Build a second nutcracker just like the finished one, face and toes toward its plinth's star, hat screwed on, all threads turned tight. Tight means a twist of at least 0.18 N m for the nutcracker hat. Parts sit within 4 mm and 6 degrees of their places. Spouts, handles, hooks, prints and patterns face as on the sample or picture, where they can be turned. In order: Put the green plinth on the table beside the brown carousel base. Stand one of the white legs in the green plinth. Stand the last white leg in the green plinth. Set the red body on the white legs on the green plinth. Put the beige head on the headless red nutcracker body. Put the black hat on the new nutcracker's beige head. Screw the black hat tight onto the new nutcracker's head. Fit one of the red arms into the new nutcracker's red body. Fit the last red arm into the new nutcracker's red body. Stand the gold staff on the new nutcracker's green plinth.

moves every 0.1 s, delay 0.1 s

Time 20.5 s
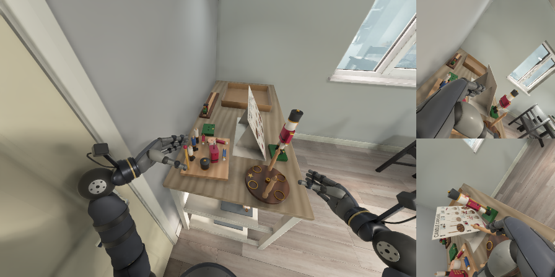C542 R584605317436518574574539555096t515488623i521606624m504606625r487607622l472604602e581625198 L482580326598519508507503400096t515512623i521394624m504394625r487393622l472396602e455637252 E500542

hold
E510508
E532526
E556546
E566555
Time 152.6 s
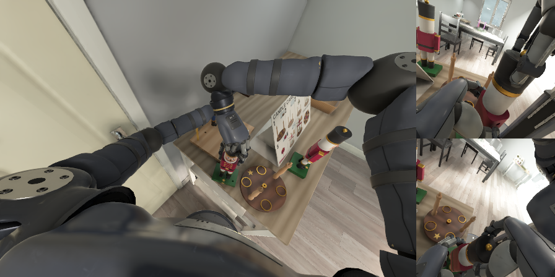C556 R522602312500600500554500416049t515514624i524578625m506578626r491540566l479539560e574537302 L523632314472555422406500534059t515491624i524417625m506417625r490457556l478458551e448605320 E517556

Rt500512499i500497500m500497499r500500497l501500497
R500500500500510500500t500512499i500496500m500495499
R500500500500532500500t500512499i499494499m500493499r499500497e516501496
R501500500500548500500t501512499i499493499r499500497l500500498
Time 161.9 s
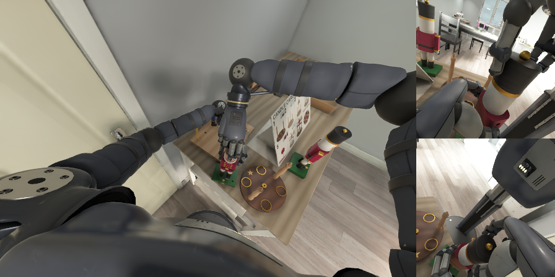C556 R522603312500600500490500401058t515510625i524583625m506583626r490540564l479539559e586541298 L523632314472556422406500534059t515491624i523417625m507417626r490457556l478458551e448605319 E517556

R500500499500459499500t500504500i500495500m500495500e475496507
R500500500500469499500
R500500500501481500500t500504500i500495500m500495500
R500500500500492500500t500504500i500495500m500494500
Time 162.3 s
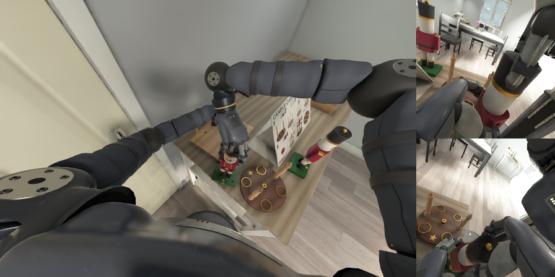C556 R522603312500600500547500412052t515513625i524579625m506579626r490540565l479539559e575540302 L523632314472556422406500534059t515491624i523417625m507417626r490457556l478458551e448605319 E517556

R501500500500498500500t500504500i499500500m500500499
Rt500502499i500499499m500499499
Rt500506499i500497500m500497499r500500499l500501499
R500500500500510500500t500510499i500494500m500494499r500500497l501500497
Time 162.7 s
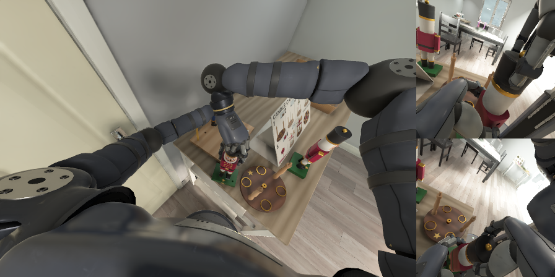C556 R522603312500600500554500416049t515514625i524578626m506578625r490540566l479539559e575540302 L523632314472555422406500534059t515491624i523417625m507417626r490457556l478458551e448605319 E517556

R500500500500532500500t501511499i499494500m500494499l501501497e515501496 L500500499
R500500500500548500500t501512499i499493499m500493499r500500497 L500500498
R501500500500554500500r500500497l501501498e533500489
R501500500500555500500l500500498
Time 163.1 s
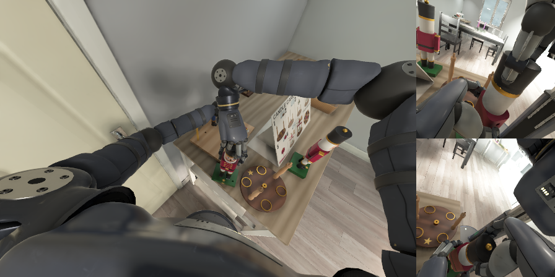C556 R522603312500600500516500401047t515515624i524577626m506577625r491540562l479540556e581540300 L523632313472556422406500534059t515491624i523417625m507417626r490457556l478458551e448605319 E517556

R501500499500554500500r500500497l500500498e541498481
R500500499500554501500
R500500500501555501500r499501497l500501498e541491473
R501500500501555500500
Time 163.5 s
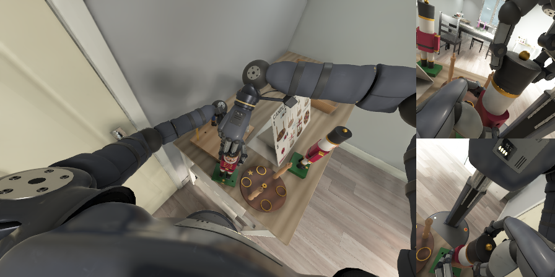C556 R522603312501600500448500415047t515515625i524577625m506577625r491540560l479540554e597540292 L522632313472555422406500534059t515491624i523417625m506417626r490457556l478458551e447605319 E517556

R501500499500554500500e530476470
R500500499500551501500t501507499i500496499m500496499
R500500499501548501500t500501500i500499500m500499500r500500501l500499501e506456476
R500500499501533501500t500499500i500501500m500501500
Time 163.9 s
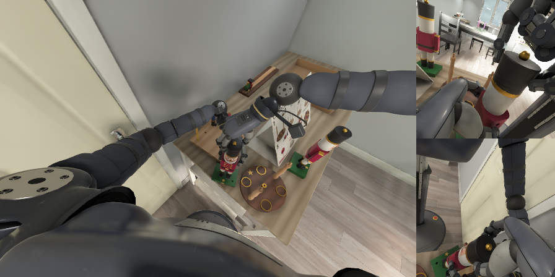C556 R522603312501600500401500488047t515515625i524577625m506577625r490541557l478541552e610530280 L522632313472555422406500534059t515491624i523417625m506417626r490457556l478458551e447605319 E517556

R500500499500506500500t500498500i500503500m500503500
R500500501500483500500t500496500i500504500m500504500
R501500502500468500500t500495500i500505500m500505500r500499502l501500501e503536514 L501501501
R501501501500460500500t500497500r500500503l501500504
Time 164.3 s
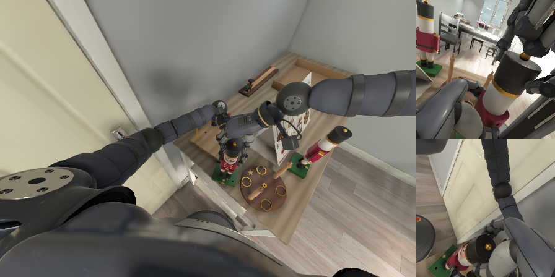C556 R522603312500600500400500510051t515513625i524579625m506579625r490541558l478540553e611526278 L523632313472556422406500534059t515491624i523417625m506417626r490457556l478458551e448605320 E517556

R499500500500456500500t500499500r500500504e483527523
R498500499500455500500t500501500r500500504l500499504
R499500500500454500500r500500504e470513525
R500500500500454499500r500500502l500500502
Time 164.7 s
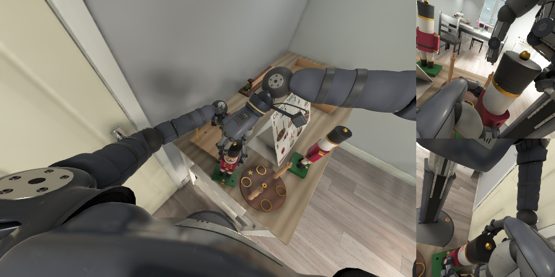C556 R522603312500600500417500444059t515510625i524583625m506583625r490540563l479539557e604538287 L523632313472555422406500534059t516491624i523417625m507417626r490457556l478458551e448605319 E517556

R500500500500454499500r500500502e464505522
R500500500500454499500
R500500500500454500500e465501516
R500500501500454500500
